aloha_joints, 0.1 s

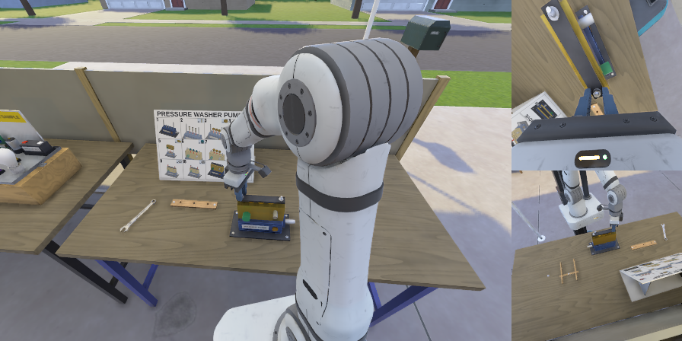R joints -14 11 121 0 48 140, 462 100 180, 0 0 -100, -81 59 0, 20. Torso joints 465. Base. Camera 6 135 703, 73 -13 -67, -18 -98 0
[-0.245, 0.188, 2.110, -0.004, 0.842, 2.450, 0.18, 0.465, 0.000, 0.000, 0.000]

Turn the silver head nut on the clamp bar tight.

[-0.245, 0.190, 2.107, -0.001, 0.849, 1.915, 0.26, 0.465, 0.000, 0.000, 0.000]
